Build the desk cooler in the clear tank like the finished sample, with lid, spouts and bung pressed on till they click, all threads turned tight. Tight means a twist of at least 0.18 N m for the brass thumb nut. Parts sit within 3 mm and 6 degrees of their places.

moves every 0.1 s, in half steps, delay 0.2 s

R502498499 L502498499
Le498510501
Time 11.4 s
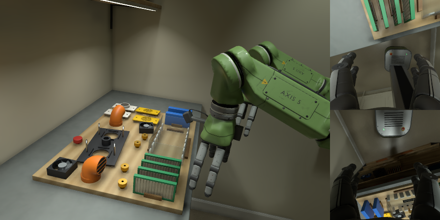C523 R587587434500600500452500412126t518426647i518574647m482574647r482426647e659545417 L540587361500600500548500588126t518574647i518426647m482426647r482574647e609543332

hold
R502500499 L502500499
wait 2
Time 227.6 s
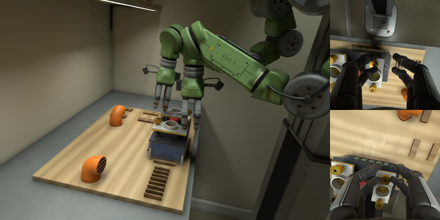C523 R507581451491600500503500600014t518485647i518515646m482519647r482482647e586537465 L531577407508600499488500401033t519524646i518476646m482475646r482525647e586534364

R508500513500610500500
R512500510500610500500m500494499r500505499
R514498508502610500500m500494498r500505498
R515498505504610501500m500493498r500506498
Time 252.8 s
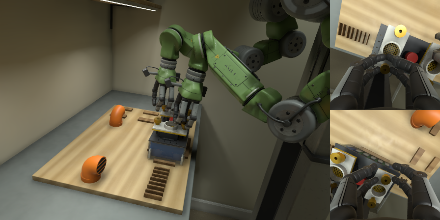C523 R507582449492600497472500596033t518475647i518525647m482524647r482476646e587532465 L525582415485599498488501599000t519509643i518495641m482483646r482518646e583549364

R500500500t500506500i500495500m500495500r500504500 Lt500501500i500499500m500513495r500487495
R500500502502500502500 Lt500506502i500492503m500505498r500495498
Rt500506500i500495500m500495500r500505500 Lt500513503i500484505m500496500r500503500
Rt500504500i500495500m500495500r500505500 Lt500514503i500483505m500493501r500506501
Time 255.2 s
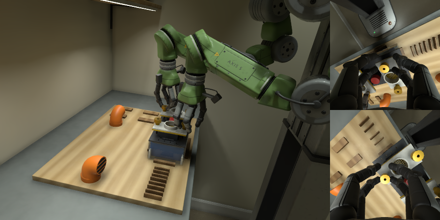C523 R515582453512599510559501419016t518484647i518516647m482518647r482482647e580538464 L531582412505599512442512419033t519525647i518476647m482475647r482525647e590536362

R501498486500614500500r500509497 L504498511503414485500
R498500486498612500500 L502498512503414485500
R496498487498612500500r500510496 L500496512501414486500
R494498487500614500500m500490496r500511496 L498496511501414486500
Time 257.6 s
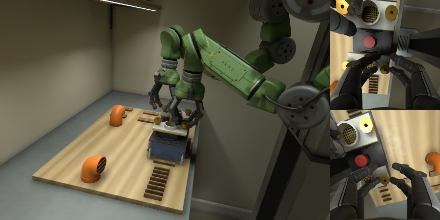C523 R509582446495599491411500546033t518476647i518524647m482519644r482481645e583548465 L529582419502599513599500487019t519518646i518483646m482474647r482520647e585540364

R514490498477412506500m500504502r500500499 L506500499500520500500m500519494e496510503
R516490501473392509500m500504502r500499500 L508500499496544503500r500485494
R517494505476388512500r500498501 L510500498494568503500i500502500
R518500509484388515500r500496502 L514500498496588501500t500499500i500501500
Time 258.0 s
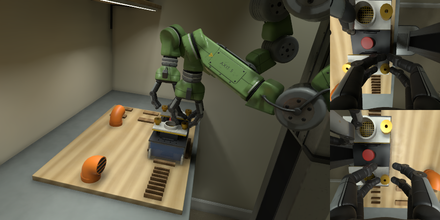C523 R511580446499598478400500506033t518475647i518524647m482522646r482481644e584546466 L529582419503599512597500475000t519510643i518496641m482475647r482518646e585541365

R514500510495388517500r500496502 L516500497498598500500
R512504512501386518500r500497502 L518500497498604500500
R513504514501386518500e489476496 L520500498498604500500
R513504516501388518500r500504500e491486496 L518500497500604498500t500496499i500505499m500518495r500488496e496494503
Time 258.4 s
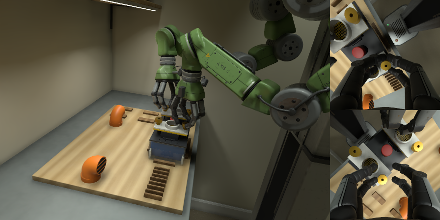C523 R514580447511596474435487425033t518475647i518524647m482524646r482472647e583537467 L530582416506600505557501418000t519510643i518496642m482479646r482512644e583542366

R507506517502388520500e493494495 L517502493499606496500r500495499
R507508515501388518500r500499501e495498497 L514502489500608498500
R502504514501388518500 L507504482498608498500t496500500i500503499m500502500r500503502
R496498511501388518500e502506498 L501502484500606498500t499508503i500488504m500493504r500515506e500484500
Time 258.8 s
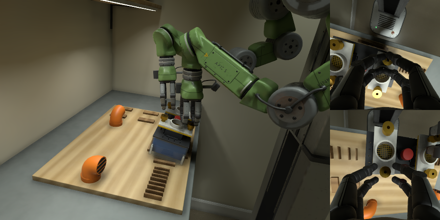C523 R515581451515598485502484401033t519476647i518524647m482524646r482476647e582535466 L532582415508600500496500400000t521508643i518496643m482491643r482503641e582542366

R494500509502388520500e506516497 L497502484498606498500t499507503r500517507e502486498
R491498508500388520500e512514500 L496502487498604500500m500494503r500512504e500496498
R491498508498388521500e516512501 L496504487496604501500m500497502e502498498
R489496504496388521500e517510503 L492502489496604499500r500501500e500498500
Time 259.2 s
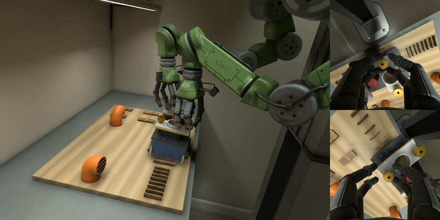C523 R514582453509599495574490434035t518476647i518526647m482525647r482476647e583536466 L531582413506600494429500430013t518515646i518486646m482483647r482515646e582540367

R488498502493388519500 L489498494496602499500m500503499r500498499
R486500501495388517500e511508502 L487498498494602499500m500504499r500497499e496504503
R485500497495388517500 L486498501492602501500e500502498
R487500494497388519500 L487498504494602503500m500505498r500496499
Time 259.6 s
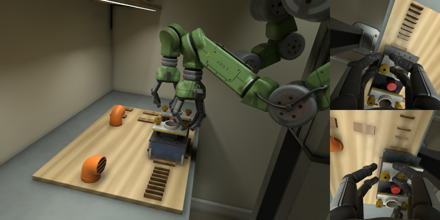C523 R511581454499600495600502510033t518476647i518525647m482525647r482476647e586537466 L529582411500599489400500497016t518516647i518484647m482480648r482519647e581541367

R490500492501390518500 L489498508496602503500m500506498
R494500487509388515500 L491498508496602503500r500497499
R495500483517388513500 L494498509498602502500m500507498
R496500480520388511500 L494500511500602500500m500508497r500496499
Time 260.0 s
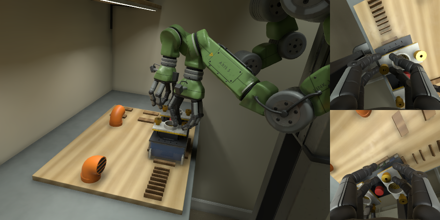C523 R508582453492599491561512579033t518476647i518525647m482525647r482476647e587537467 L526582412490599489424500565016t518516647i518484647m482480648r482517647e581544366

R499500482519396507500e488520492 L496500511500596500500e510504490
R500500488513432502500e489526494 L499498506500560500500m500508497r500495499
R501498496 L500498502500524502500m500508497
R502500502502496500500 Lm500508498r500494499
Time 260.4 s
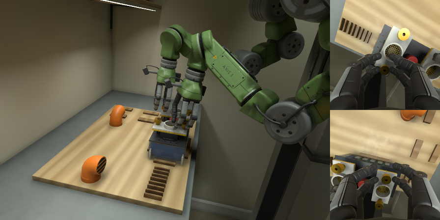C523 R507582449491600498488501599033t518476647i518525647m482525647r482476647e586537466 L524582415485599497483500599016t518516647i518484647m482482647r482518647e582551366

R502500502 L500498500500500500500m500509498
Lr500493498
Lm500509497r500492498
Rt500503500i500496500m500497500r500504500 L502500500t500503500i500497500m500507497r500495498
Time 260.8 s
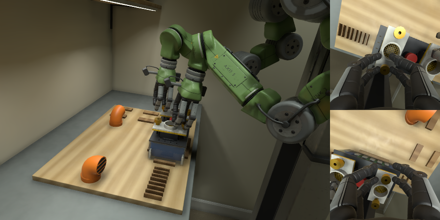C523 R507582449491600499483500599033t518476647i518525647m482525647r482476647e586538465 L524582415485599498488500599016t518516647i518484647m482482647r482518648e583550365

R502500502498498500500t500505500i500494500m500495500r500506500 Lt500508500i500491500m500500497r500501498
R503500504t500505500i500494500r500506500 Lt500508500m500499497r500502498
Rt500505500i500494500m500495500r500505500 Lm500498498r500503498
Rt500504500m500495500 Lm500497499r500503499
Rt500502499i500496498m500496499r500505498 Lm500497500r500504500
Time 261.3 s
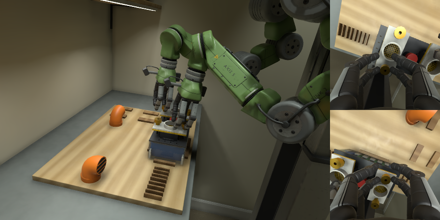C523 R507582450491600498483500598024t518480647i518520647m482521647r482481647e586538465 L524582415485599498488500599029t518523647i518478647m482481645r482520646e583550365

R500500500500504500500t500505498i500492497m500491497r500511496 L502500500502494500500m500496502r500503501
R500500502500512500500t500501500i500501500m500495499r500503499 L503500493508464499500
R501498504500526500500t500499501i500502502 L504498489514430499500r500501501
R503498508500560500500t500498501i500503501m500494499r500504499 L508498486516414497500
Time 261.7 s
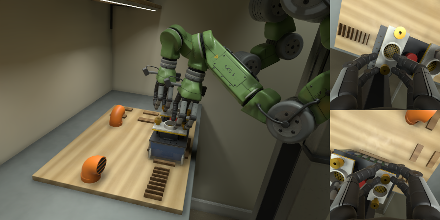C523 R507582450491600498483501599013t518485646i518514645m482520647r482482647e586538465 L524582415485599498486500599033t518525647i518475647m482478645r482524646e583550365

R504500511500592500500m500494499 L510500488517412493500
R506500513500608500500m500493499r500505499 L510500488517412491500
R508498513500610500500 L510500490514412489500
R512498510500612498500m500493498r500505499 L511500492510412486500
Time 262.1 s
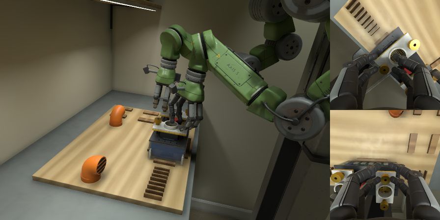C523 R507582452491600502524501597015t518484647i518515646m482519647r482482647e585540465 L525582412488599501435491576034t518525647i518475647m482476646r482525647e586546363

R514500508502612500500m500492498 L511498496507412484500
R515498505504612499500 L514498498507414484500
R516498501504612501500m500491497r500506498e495486497 L514500498508414486500e502502502
R516498497506612499500e495472497 L514500499508412486500e502512502
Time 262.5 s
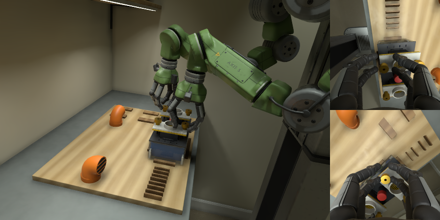C523 R510582455496600508591500541016t518484647i518515646m482519648r482483647e584543465 L528582411496600504401496513034t518525647i518475647m482476646r482525647e588539362

R515498495508610499500m500490496e487478496 L513500502506412487500e502508502
R513498492508610497500 L511502504503412485500e502500502
R512498490504612497500m500490496 L509502506503412485500e500500500
R510498488502612498500m500489496r500507497 L510500508501412486500
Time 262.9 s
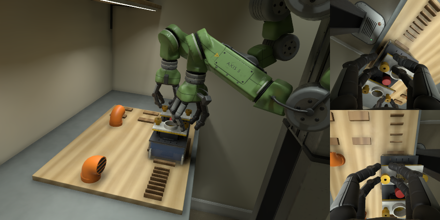C523 R513582455505599513593500462016t518484647i518515646m482518647r482483647e582539464 L530582411502600508413506451034t518525647i518475647m482476646r482525647e589540362

R508498486500610498500 L508500509501414486500e502504500
R506498487500612498500r500508497 L508500509501414486500e500510502
R504498487500612500500m500489496 L504498511503412485500e500510502
R499498486500612500500r500509497 L502496512503412485500
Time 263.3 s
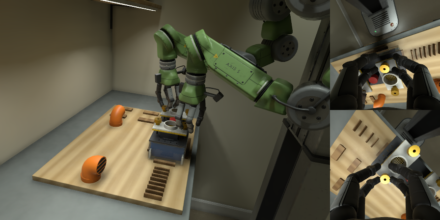C523 R515582452514599507546500411016t518484647i518515646m482517647r482482647e580537464 L532582413506599512452513413034t518525647i518475647m482476646r482525647e589540362

R498498486498612500500r500510497 L500498512501412486500
R496496487498612500500m500489496 L500496512501412486500
R492498489500610500500r500511497 L498496511501414486500
R490498490500610500500r500512497 L496496511499412486500
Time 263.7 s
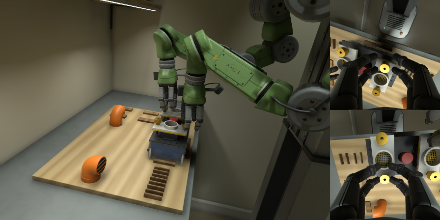C523 R515582449515599495467500406016t518484647i518515646m482517647r482481647e580538465 L532582416507598517516516403034t518525647i518475647m482476646r482525647e589540362

R490498492500612500500m500489496 L494498509496412487500
R489498494502612500500r500513496 L492498510492412487500
R487498496504612499500 L491498508490412488500
R486498499506612501500r500514495e518488501 L491500506490412490500e476546512
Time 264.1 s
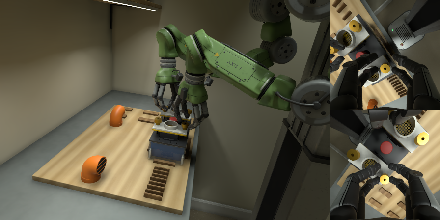C523 R513582447506599486409500459016t518484647i518515646m482517647r482481647e581545465 L531581418505598520572511431034t518525647i518475647m482476646r482525647e590536362

R488498500506604499500m500488496 L491504504490418492500
R492498499504570501500 L492502503495448497500
R498498500502528502500r500515495 L500502500498480498500
Lm500499500
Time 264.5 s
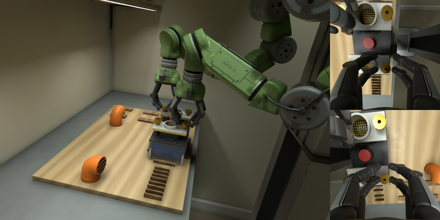C523 R510582447497599489406501535016t518484647i518516646m482517647r482482647e583547465 L529582419501599515599501486034t518525647i518475647m482476646r482525647e586540364

Rr500515494
R500498498500500500500t500497500i500503501m500490496r500513495 Lt500497500i500503500m500502501r500497500
Rt500491500i500509500m500497496r500506495 L504502499t500495500i500505500m500504501r500495500
Rt500492500m500498496r500505495 Lt500495500i500505500r500495500
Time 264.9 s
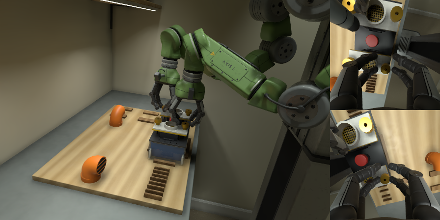C523 R509582447495599490411500546016t518484647i518516646m482517647r482482647e583547465 L528582419501599514600500495033t518525647i518475647m482476646r482525647e585540364

Ri500506500m500499497r500504496 L504504499t500495500i500505500m500505500r500495500
Rm500500498r500503497 Lt500498500i500502500m500502500r500498500
Rm500501499r500502498 Lt500497498i500505498m500505498r500495498
R502498502498494500500m500502500r500501499 L502500500500504500500t500494497i500509496m500510496r500489496
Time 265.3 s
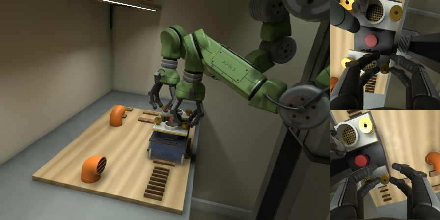C523 R509582447495599490411500546032t518475647i518524646m482518644r482481645e583547465 L529582419501599513600500495021t518518647i518481647m482481647r482520647e586540364

R506496501490468502500m500504502r500500501 L502500500500512500500t500491496i500514494m500516494r500484494e496508503
R510492500485438505500m500505503r500499501 L504498499500526500500i500511496
R512492500481422507500r500499501 L510498498496560501500i500506498
R513494502479418508500r500497502 L514500498494592503500t500499500
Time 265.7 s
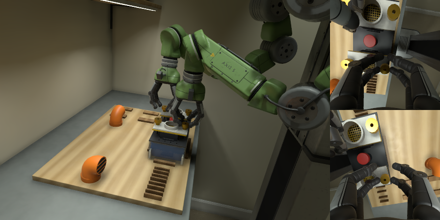C523 R510581446496599483403501525033t518475647i518524647m482522646r482480645e584546466 L529582419502599513599500486000t518509643i518494641m482483646r482518646e585541364

R513496504481418509500m500501500r500496502 L515500495494606503500i500501500
R513498504486420511500r500496501 L515500493496610503500e489512508
R513498504494420511500 L512498490498610502500e491508506
R513500506498420513500 L510498488500610502500
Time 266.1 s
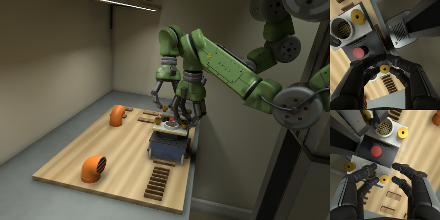C523 R512580446503596471404495474033t518475647i518524647m482524646r482477646e584544467 L531582418507600507573500431000t518509643i518495641m482482646r482517646e583541365

R511502506501420514500 L508500486500610500500
R510506508501420514500 L505500485500612500500
R508502509502418514500 L501498484500612500500
R508502509502418514500e489496496 L499498484500610500500e502482498
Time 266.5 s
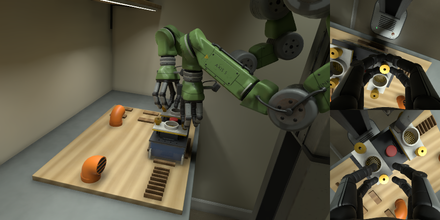C523 R514581448511596474435487426033t518475647i518524647m482524646r482475646e583537467 L532582415509600501500501400000t518509643i518495642m482482646r482517646e582543366

R505502507501420514500e491506497 L497498484498610502500
R503500508500420512500 L494498487498610502500
R503500508502420512500e497498496 L490498490498610500500e500494500
R501500508501420514500e500508498 L490498490498610498500e500492500
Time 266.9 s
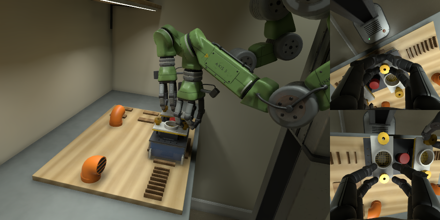C523 R515581450514597482488483402033t518475647i518524647m482524646r482475646e582535467 L531582413507600494428500431000t518509643i518495642m482482646r482517646e582541366

R499500508501420514500e502506498 L489498494496612501500e498498500
R497500509502420514500e504502497 L487498496492612501500e498504500
R497498507504418511500e503500495 L488498500492610503500e500506498
R494498503508418511500 L488498502494610503500
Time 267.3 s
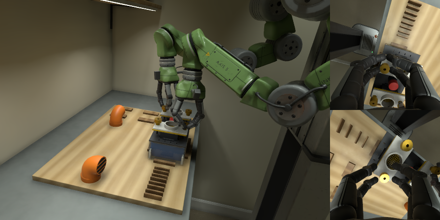C523 R515582452513599491546486412033t518475647i518524647m482524646r482475646e582535466 L528582412500599489400501504000t518509643i518495642m482482646r482517646e582541367

R492496503512420510500 L489498504497610505500e507524493
R492498501512420510500 L489498506499610504500
R492500499512420508500 L491498508500610502500
R492502499511424504500 L494498509500604502500
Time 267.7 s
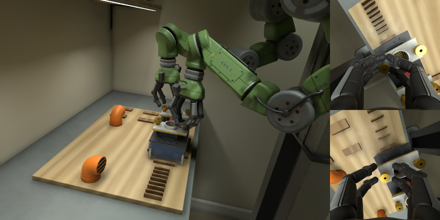C523 R513581454507600504588495452033t518475647i518524647m482524646r482475646e583534465 L526582413489599490433500575000t518509643i518495642m482482646r482517646e582544366

R496502499507452503500 L495498505500566502500
R498500500502482502500 L496498501500526500500
R500500500
Rm500501501e494530499 Le503492495
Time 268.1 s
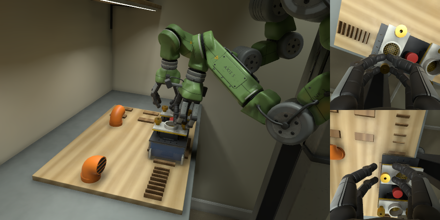C523 R512582454501599511600500494033t518475647i518524647m482524646r482475646e585533465 L525582415485599498487500599000t518509643i518495642m482482646r482518646e583551365

hold
hold
L498498498500498502500
Rm500502500
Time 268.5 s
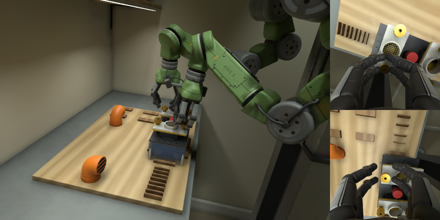C523 R512581454501599511600500494033t518475647i518524647m482524647r482475646e584537464 L525582415486599498488500599000t518509643i518495642m482482646r482518646e583550365

hold
Rt500503500i500497500m500498500r500502500
R500500502t500505500i500495500m500496500r500504500 Lt500503501i500496501m500509496r500491496
R503502504t500505500i500495500m500496500r500504500 Lt500510503i500488504m500500499r500500499
R503502504t500505500i500495500m500495500r500504500 Lt500514504i500482505m500494501r500506501
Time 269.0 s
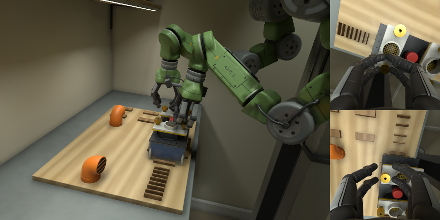C523 R512582454501599511600500494028t518478647i518522647m482522646r482477646e584537464 L525582415485599498488500599000t518510643i518494642m482482646r482518646e583550365

R501500504502500500500t500504500i500496500m500495500r500504500 Li500485504m500493501r500506501
Ri500497500r500504500 Lt500506501m500494501r500506501
Rt500501499i500498499m500497499r500502499 L502498498502490500500m500497500r500503500
R502500500t500504498i500493497m500491497r500507497 L501496492508452501500m500499500r500501500
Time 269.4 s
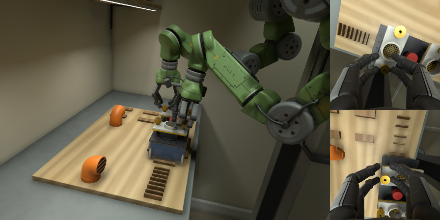C523 R512582455501599512600500494018t518483647i518517647m482519647r482480647e584537465 L524582415485599498488500599029t518523647i518478647m482477647r482523647e583550365

R502500500500502500500t500508497i500488495m500485494r500513495 L501496486516412499500
R502498500500506500500t500509496i500487494m500483493r500515494 L505498483524392496500
R502498500500508500500t500506498i500491497 L509500484525388491500
R504498499500512502500i500496499 L512498488518390487500
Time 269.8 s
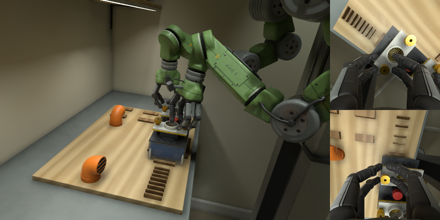C523 R512582455502599512600499492000t518491643i518506642m482518646r482482646e584537465 L525582412487599501439491579033t518524647i518476647m482475647r482525647e586547363

R504498499502518502500t500499501i500501501m500488496r500510497 L513498494511392482500m500501500
R506498499502536500500t500492504i500511505m500498501r500502502 L516498497509390480500e503474504
R508498499504554497500t500493503m500497501 L516500499511390482500e505488503
R508502497503562495500r500503501 L516500501509390482500e504498501
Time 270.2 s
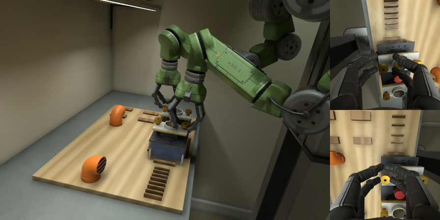C523 R512582455502599513598500482000t518491644i518506642m482518646r482482646e584537465 L527582411495600504402494520033t518524647i518476647m482475647r482525647e588542362

R507504495503564495500 L515500503507390482500e504502501
R507504495501564494500m500495499r500504499 L514502508505390483500e502500502
R508502497501560494500m500494498 L512502510505390483500e502502500
R506502499499538496500r500505498 L510500512503390481500e500500502
